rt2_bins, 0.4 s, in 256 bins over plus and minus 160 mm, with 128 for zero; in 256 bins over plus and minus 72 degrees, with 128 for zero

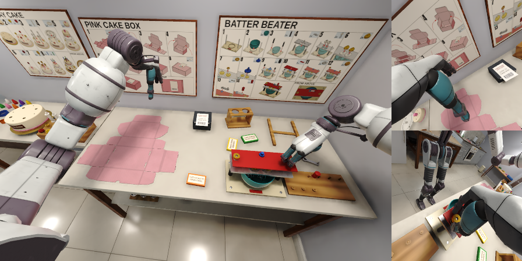R 502 -360 194, 1 0 -100, -47 88 0, 26, tips 21 34 153, 34 81 155, 8 80 154. L 742 286 348, 0 0 -100, -100 0 0, 119, tips 21 13 152, 30 -130 154, 6 -130 154. Base. Camera 107 9 748, 68 8 -73, 12 -99 0

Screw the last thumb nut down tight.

0 128 128 129 127 129 197 203 129 133 128 128 125 128 129 126 129 128 128 128 128 128 128 0 128 128 128 128 128 128 128 128 128 128 128 128
